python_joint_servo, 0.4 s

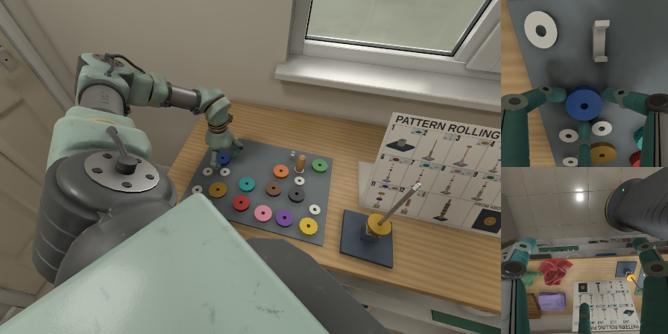R joints -13 128 21 106 -85 102 84, 385 -399 465, 0 0 -100, 0 100 0, 142, tips 0 -82 147, 71 41 147, -71 41 147. L joints 52 75 -87 87 -116 65 -35, 369 537 21, 0 0 -100, 86 -51 0, 58, tips 0 37 139, 32 -18 139, -32 -18 139. Torso joints 446. Base. Head 48 52. Camera 74 56 694, 40 45 -79, 74 -67 0
right.servo_j([-0.227, 2.230, 0.370, 1.848, -1.483, 1.773, 1.468])
right.gripper.move(0.142)
right.move_thumb(0.000, -0.082, 0.147)
right.move_index(0.071, 0.041, 0.147)
right.move_middle(-0.071, 0.041, 0.147)
left.servo_j([0.907, 1.312, -1.514, 1.512, -2.032, 1.143, -0.611])
left.gripper.move(0.058)
left.move_thumb(0.000, 0.037, 0.139)
left.move_index(0.032, -0.018, 0.139)
left.move_middle(-0.032, -0.018, 0.139)
torso.move(0.446)
base.move(0.000, 0.000, 0.000)
head.move(0.839, 0.916)

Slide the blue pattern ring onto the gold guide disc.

left.servo_j([0.890, 1.298, -1.515, 1.490, -2.027, 1.118, -0.608])
left.gripper.move(0.048)
left.move_thumb(0.000, 0.033, 0.139)
left.move_index(0.025, -0.015, 0.137)
left.move_middle(-0.025, -0.015, 0.137)
